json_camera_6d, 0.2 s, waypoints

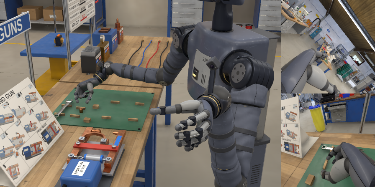R -291 37 1866, -11 92 -36, -99 -6 15, 19, tips 15 22 124, 16 69 125, 6 43 74, -10 40 66, -21 39 59. L 55 56 782, -92 13 -37, -40 -27 88, 96, tips 15 12 123, 21 -106 124, 4 -106 125, -13 -107 122, -28 -104 102. Base. Camera 872, -1 -91 -41
{"right": {"position": [-0.291, 0.037, 1.866], "rotation": [-0.118, -0.376, -0.919, -0.987, -0.058, 0.150], "gripper": 0.019, "thumb": [0.015, 0.022, 0.124], "index": [0.016, 0.069, 0.125], "middle": [0.006, 0.043, 0.074], "ring": [-0.010, 0.040, 0.066], "little": [-0.021, 0.039, 0.059]}, "left": {"position": [0.055, 0.056, 0.782], "rotation": [-0.017, -0.953, -0.303, -0.396, -0.272, 0.877], "gripper": 0.096, "thumb": [0.015, 0.012, 0.123], "index": [0.021, -0.106, 0.124], "middle": [0.004, -0.106, 0.125], "ring": [-0.013, -0.107, 0.122], "little": [-0.028, -0.104, 0.102]}, "base": [0.000, 0.000, 0.000]}

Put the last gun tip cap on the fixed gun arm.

{"right": {"position": [-0.298, 0.036, 1.911], "rotation": [-0.113, -0.400, -0.910, -0.987, -0.060, 0.149], "gripper": 0.016, "thumb": [0.015, 0.027, 0.123], "index": [0.016, 0.064, 0.124], "middle": [0.007, 0.043, 0.074], "ring": [-0.010, 0.040, 0.066], "little": [-0.021, 0.039, 0.058]}, "left": {"position": [0.055, 0.056, 0.781], "rotation": [-0.017, -0.953, -0.303, -0.397, -0.272, 0.876], "gripper": 0.096, "thumb": [0.015, 0.012, 0.123], "index": [0.021, -0.106, 0.124], "middle": [0.004, -0.106, 0.125], "ring": [-0.013, -0.107, 0.122], "little": [-0.028, -0.104, 0.102]}, "base": [0.000, 0.000, 0.000]}
